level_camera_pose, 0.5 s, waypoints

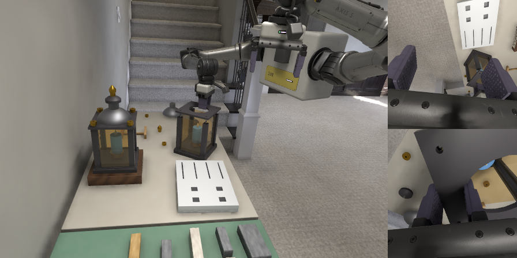R 75 395 1088, 0 100 0, -43 0 -90, 32. L 207 120 625, 0 100 0, -97 0 26, 94. Base. Camera 603, 3 43 90, 100 -7 0
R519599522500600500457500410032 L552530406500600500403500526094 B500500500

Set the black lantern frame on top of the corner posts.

R519602522499600499458499409024
